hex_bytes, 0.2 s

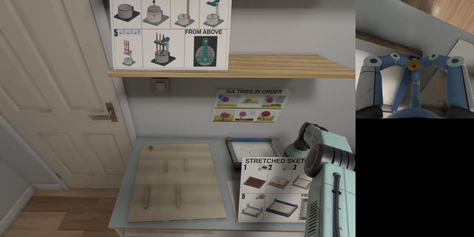R 614 730 499, 0 100 1, -19 1 -98, 21, tips 0 -19 131, 16 9 131, -14 11 132. Base. Camera 771, 0 63 78, 100 0 0

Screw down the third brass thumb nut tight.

800800800800800800CE98007B280E8548278177BB83D818800800800
